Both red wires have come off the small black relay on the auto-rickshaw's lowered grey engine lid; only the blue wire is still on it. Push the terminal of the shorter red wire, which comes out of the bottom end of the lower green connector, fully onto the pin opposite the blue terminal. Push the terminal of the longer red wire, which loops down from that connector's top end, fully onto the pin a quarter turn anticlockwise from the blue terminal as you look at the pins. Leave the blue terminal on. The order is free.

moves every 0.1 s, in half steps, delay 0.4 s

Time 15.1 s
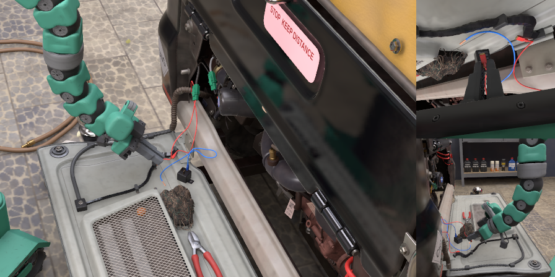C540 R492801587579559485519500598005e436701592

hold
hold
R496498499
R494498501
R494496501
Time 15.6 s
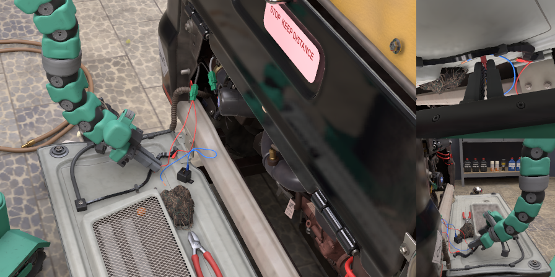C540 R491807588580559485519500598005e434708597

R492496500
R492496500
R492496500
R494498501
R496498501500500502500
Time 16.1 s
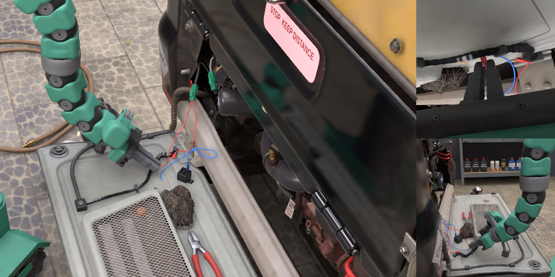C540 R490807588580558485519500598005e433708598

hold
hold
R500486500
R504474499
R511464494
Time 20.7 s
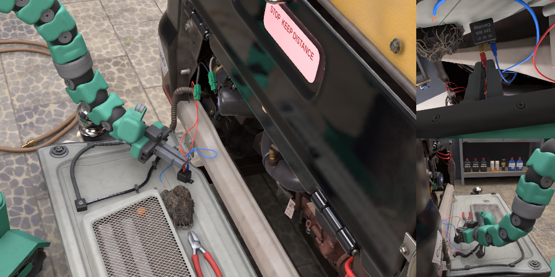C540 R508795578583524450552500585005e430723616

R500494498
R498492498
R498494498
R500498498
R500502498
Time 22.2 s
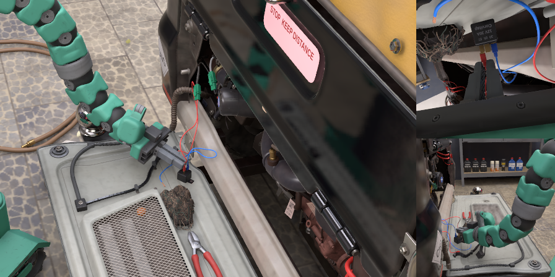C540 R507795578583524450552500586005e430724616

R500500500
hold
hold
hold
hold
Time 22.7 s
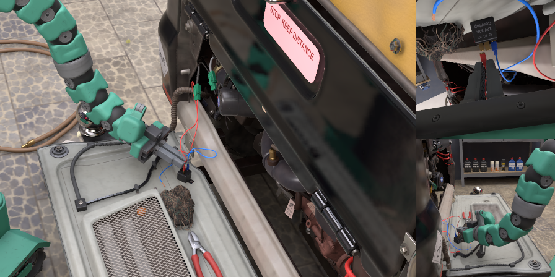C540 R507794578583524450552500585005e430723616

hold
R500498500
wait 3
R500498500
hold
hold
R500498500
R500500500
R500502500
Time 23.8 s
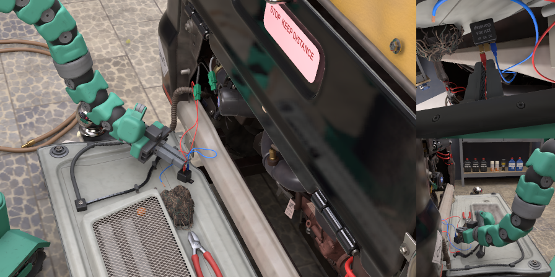C540 R508795578583524450552500585005e430723616

hold
R500504500
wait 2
R500498498
R500492498
hold
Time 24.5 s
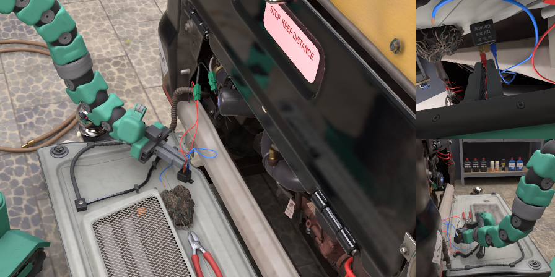C540 R508795578583523449552500585005e430724617

R500494500
R498498500
R498500500
hold
hold
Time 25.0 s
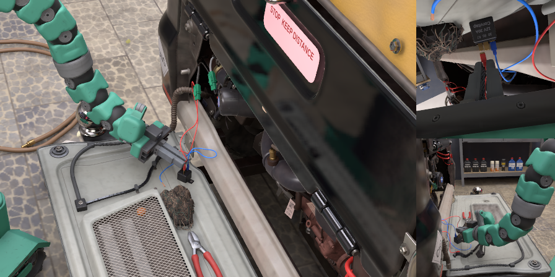C540 R508794578583524450552500585005e430723616

R500498500
hold
R500498500
R500500500
hold
R498500500
R500502500
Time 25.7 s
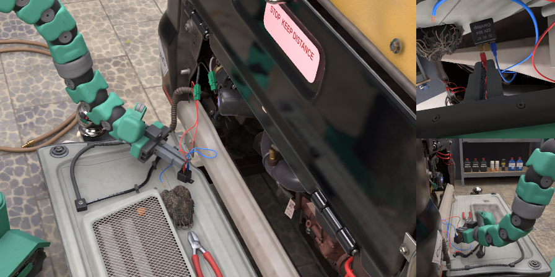C540 R508795578583524450552500585005e430723616

R500504500
hold
hold
R500498500
R500492500
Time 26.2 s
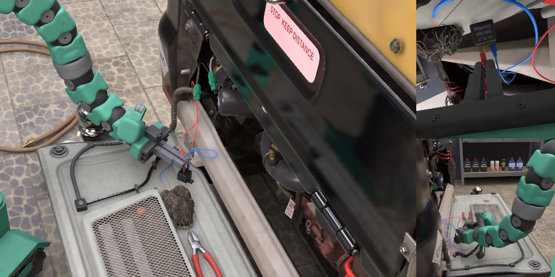C540 R508795578583523449552500585005e430724617

R498490500498500498500
R498494500495500495500
R500500500497500495500
R500502500
hold
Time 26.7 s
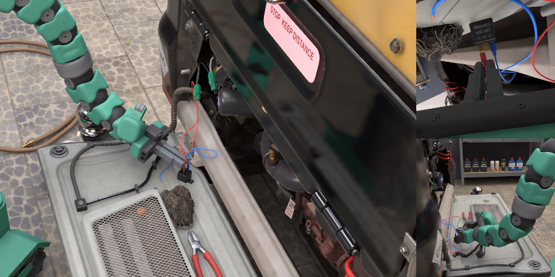C540 R508794578583524450552500585005e430723617

hold
hold
R500500500
R500502500
hold
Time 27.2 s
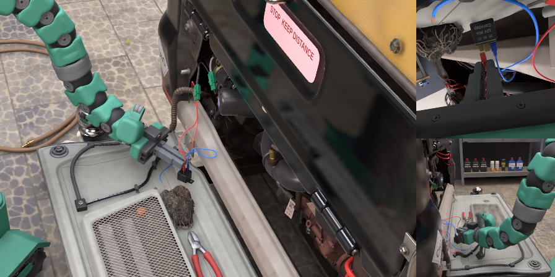C540 R507795578584520449552500585005e429726617

R500500498
R500502498
hold
R500496498500500498500
R500498500498500498500
R500496498
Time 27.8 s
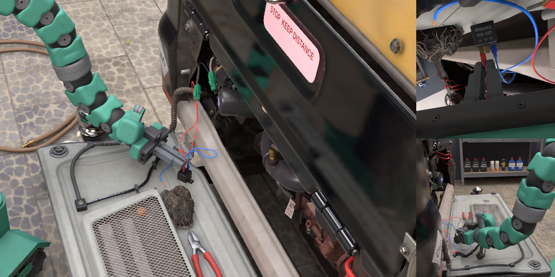C540 R507795578584521450552500586005e429726617

hold
hold
hold
hold
hold
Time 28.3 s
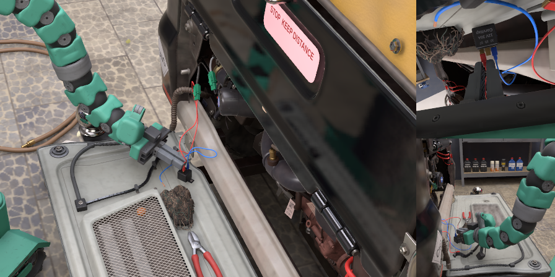C540 R507796578584522450551500586005e429725617

hold
R503500496502502502500
R503504496505502507500
R502504498505500507500
R500506498505500507500
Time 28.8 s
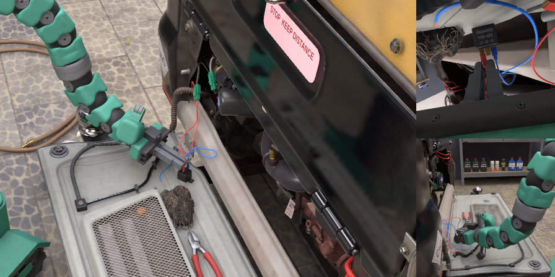C540 R507796578584522450552500586005e429725617

R500510498
R500512498
R500514498
R500514498501498504500
hold
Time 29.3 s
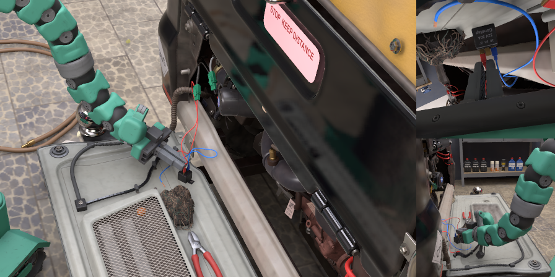C540 R508796578582527450553499585005e431723616

hold
R500510498503500505500
R500512498
R500512498503500505500
R500514498
hold
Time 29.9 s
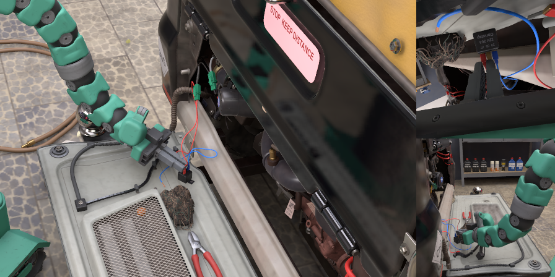C540 R508798578582527450552500585005e430724616

hold
R500506500501500504500
R500496500500500502500
R502490500
R504486499500500500500
R502490498
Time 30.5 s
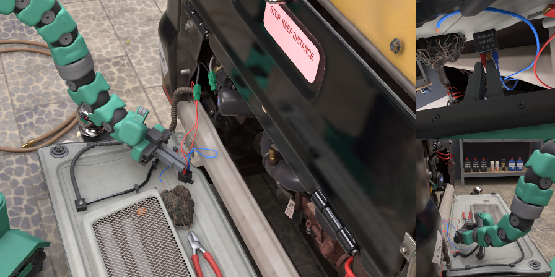C540 R508798578582528450552499585005e430724616

hold
R500498500
hold
hold
R498502500
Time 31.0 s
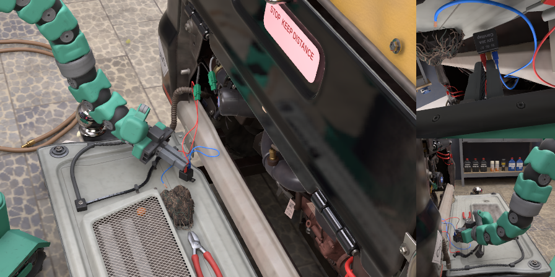C540 R509796578582528450552500585005e431722615

R498504500502500502500
R500506500503500505500
R500504500503500505500
R498502500
hold
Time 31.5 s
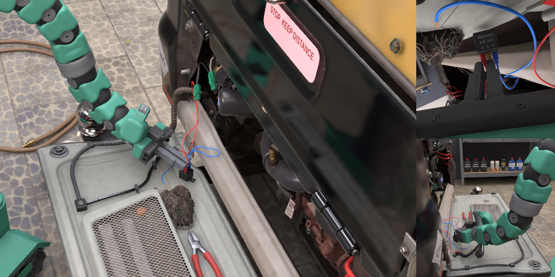C540 R508796578582528450552500585005e431722616

hold
R500498500
R500498500500500500510
R500498498500500500508
R498498498
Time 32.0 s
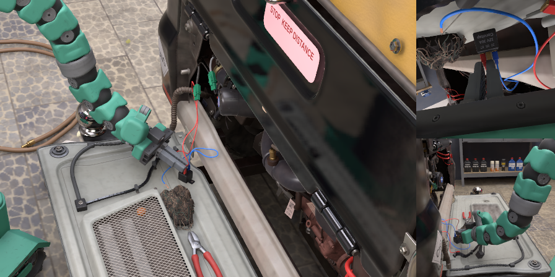C540 R508798578581531450552500585005e432722615

hold
R498498500
R493498505
R484498509
R477496514502498502500
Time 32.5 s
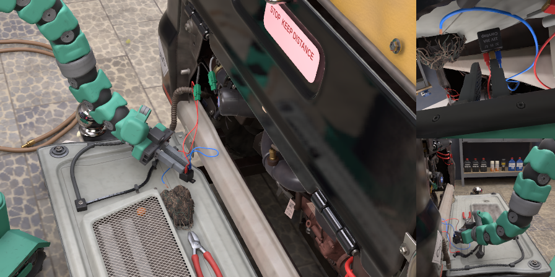C540 R508798577581531450552500585015e432722615

R474494517505496507500
R472492519506494509500
R469490520506494509500
R481494514
R495496505502500502500
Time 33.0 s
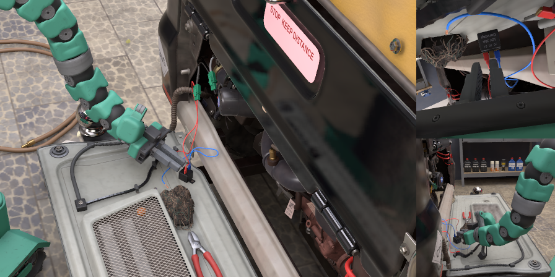C540 R505798579581532451552500586013e430720616

hold
hold
R499494504501486504500
R496492509502474511500
R495492513501468513500
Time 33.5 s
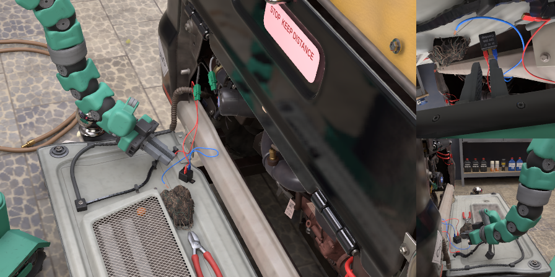C540 R499797583581538455548500587013e430713616

R495492513502468511500
R495492513504468511500
R495492515503466513500
R497494516501466513500
R497496516501466513500
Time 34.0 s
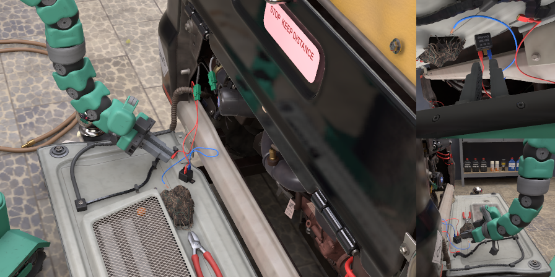C540 R498796585584544469534502594013e433707607

R501494516502466511500
R501496515500468512500
R499502516499466514500
R499506514499466514500
R503506515498468512500
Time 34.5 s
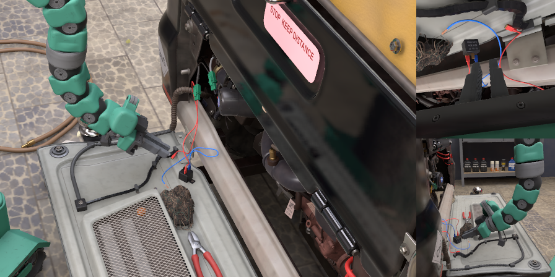C540 R496795590584554495504502600013e441698589

R505506515498468512500
R505506515497466514500
R505510515495466513500
R507508516496468511500
R507508514495468513500
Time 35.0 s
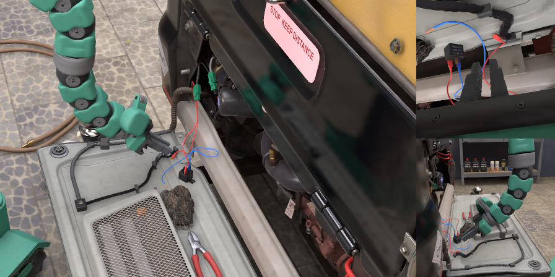C540 R497796594575563518474503597013e447693577

R505508513495468513500
R506508511496470511500
R503504507496482507500
hold
hold
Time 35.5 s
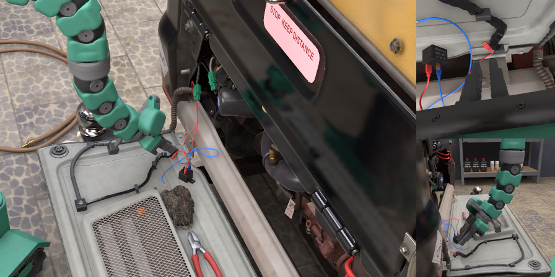C540 R498799599558573536446502584013e453691569

hold
R505508507489492502500
R510518512478486506500
R512518513479488504500
R508514510485492501500
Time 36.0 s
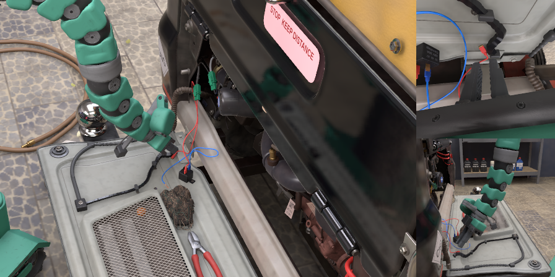C540 R499800600549577542435500576013e455690567

R509512508494496501500
R509510506
R502500502500500500500
R500498500
hold
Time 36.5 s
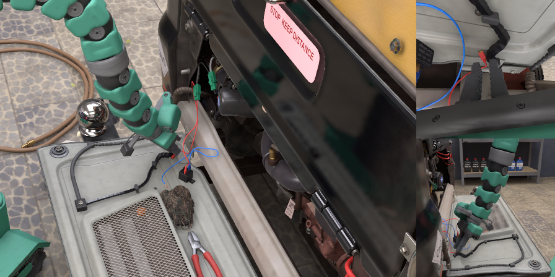C540 R501805603543583535428508569013e456692573

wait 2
R502500500
R505502503
R505504503
R507506506
R507508506
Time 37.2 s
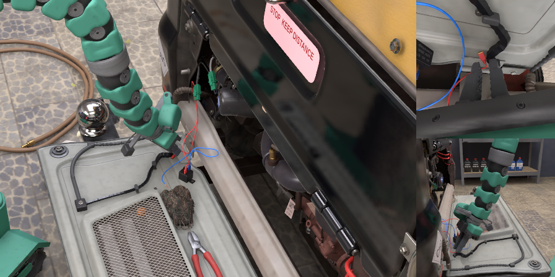C540 R501805602543583535428508569013e456692573

hold
R507508506
hold
hold
R498490500
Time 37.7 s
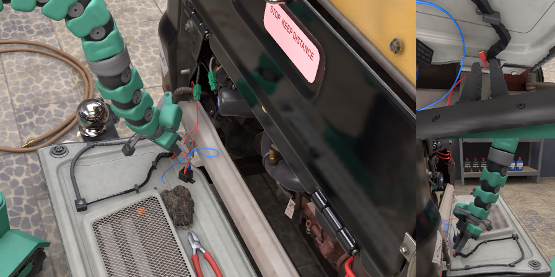C540 R501805603542584535428508569013e457692573

R489474496503502496500
R486470491507510495500
R487480485509520494500
R489488483512526492500
R493488482514528491500
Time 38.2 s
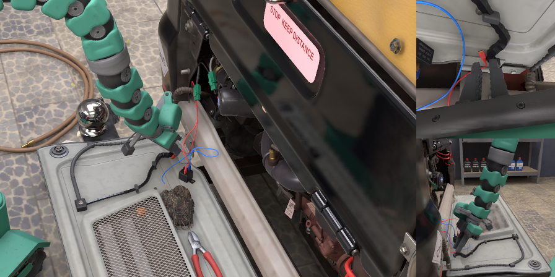C540 R501802602544583535428508569013e456690573

R491488484516528491500
R497486483517530489500
R512480482513528486500
R526476481511528486500
R543470480510528484500
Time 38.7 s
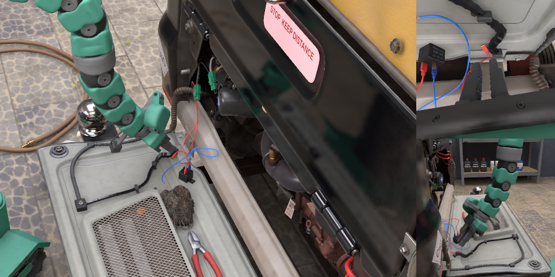C540 R498799598556576533445504583013e453689571

R551468480508526483500
R531480486502516488500
R509492494501506496500
hold
hold
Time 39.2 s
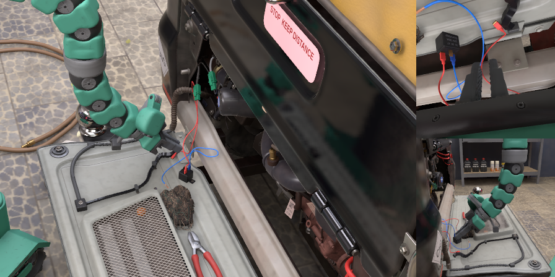C540 R505793593573564524469500595013e450691571

hold
hold
R500498502
hold
R500498502
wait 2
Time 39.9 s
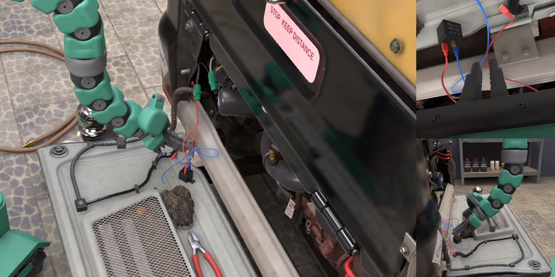C540 R507792592576562521474500596013e450691572

hold
R508504502
R515510505
R517512506
R516510503
R510506502
hold
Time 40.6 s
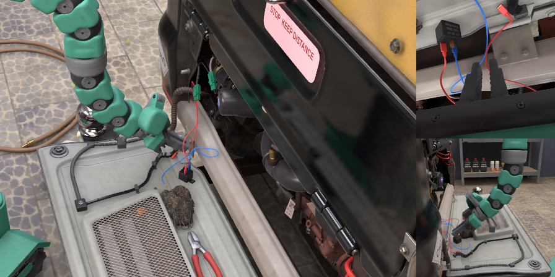C540 R508792593576562521474500596013e450691573

hold
R500496500500500500496
hold
hold
R500498500500500500497
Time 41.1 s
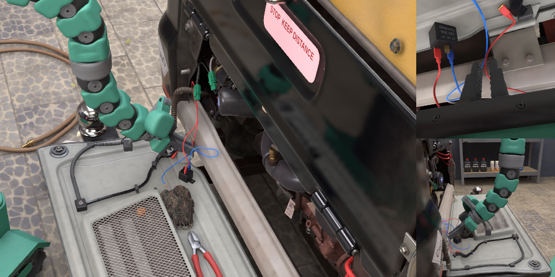C540 R511795594576562521474500596013e451695574

hold
R500498500500500500497
hold
hold
hold
hold
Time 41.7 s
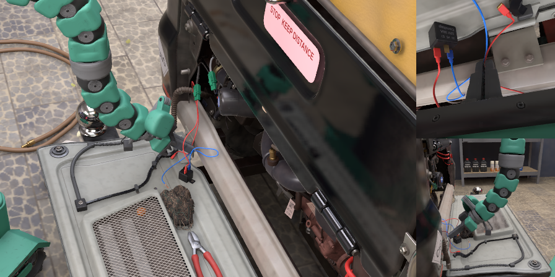C540 R511795594576562521474500596002e451694574

R498488498
R496478499
R495478503
R496486507
R495490513
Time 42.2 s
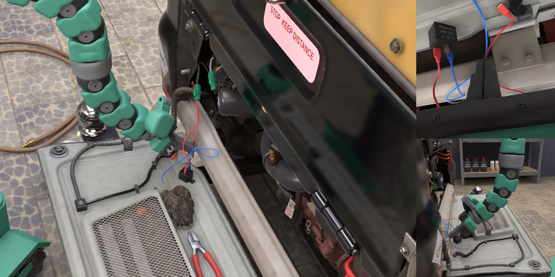C540 R511795594576562521474500596000e451694574

R494494519
R495496513
hold
hold
hold
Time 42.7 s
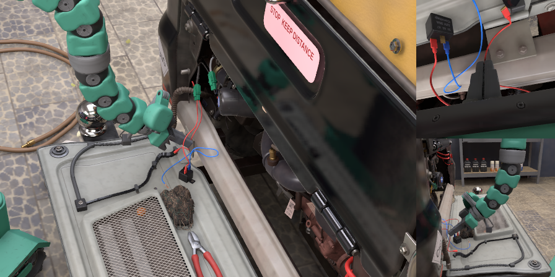C540 R510791595576562521474500596000e451690575

hold
R500500500
R500504502
R500504502
R500504502
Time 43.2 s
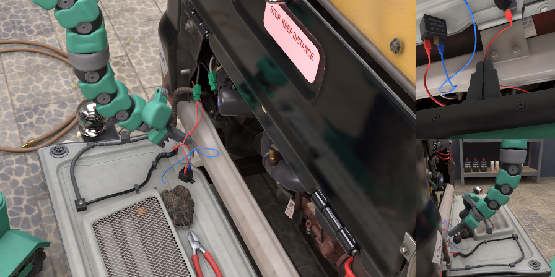C540 R510791597576562521474500596000e450690577

hold
hold
hold
hold
R498498498500500500520
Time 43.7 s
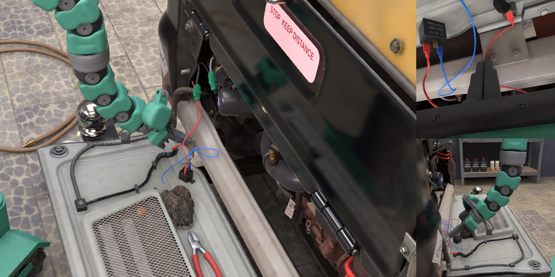C540 R510792598576562521474500596000e450692578

hold
R500496500
hold
R498496500500500500495
R483490494
R469482492499498504500
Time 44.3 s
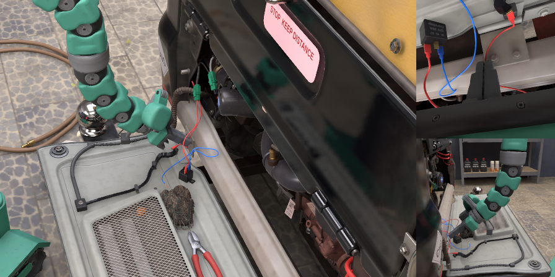C540 R509792597576562521474500596003e450692577

R473494504495490513497
R481512521492484521500
R486522530489480524500
R483524531490478527500
R485522532490478527500
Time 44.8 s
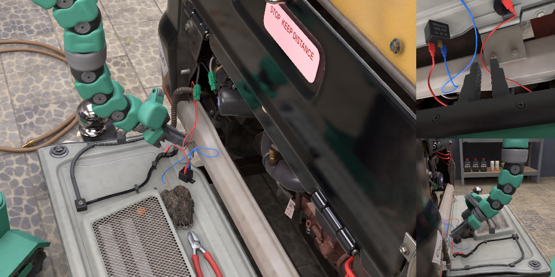C540 R506790596575563521473500596015e449689576

R488520528488480526500
R491512514492488517500
hold
hold
hold
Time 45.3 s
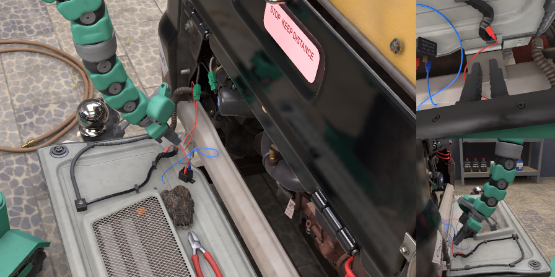C540 R502796604555579527456500590013e452685579

hold
R498500500489498502500
R498504500477498501500
R495504503475496503500
R493502505481496504500
R493502503487496503500
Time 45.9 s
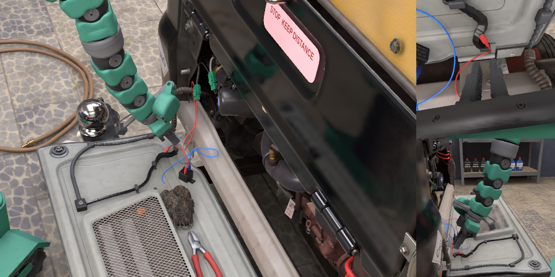C540 R500798606547584527451500587013e453685581

R498502500489496502500
R500500500489496502500
R497500504491494504500
R493502503494492507500
R494504501494490507500
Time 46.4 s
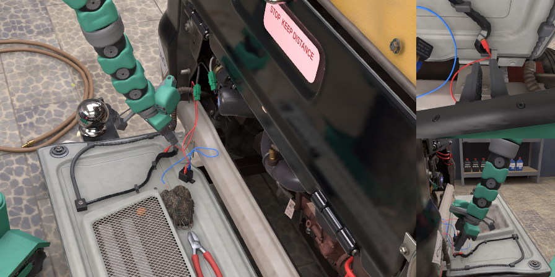C540 R499800606544589513448514584013e451684591

R496504501497488505500
R497502505501486506500
R498500500503486507500
R495502497502488509500
R493504496504488509500
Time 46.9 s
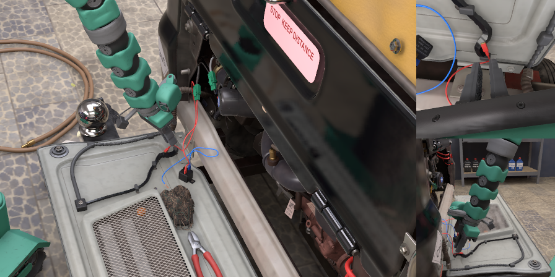C540 R498801607540591509442518579013e451684593

R496504499506486509500
R500504502507486508500
R501508504507488506500
R505512503504494503500
R505512503
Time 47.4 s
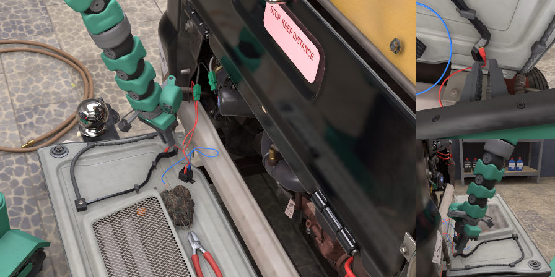C540 R497802607533593515431512571013e454685588

hold
hold
hold
hold
hold
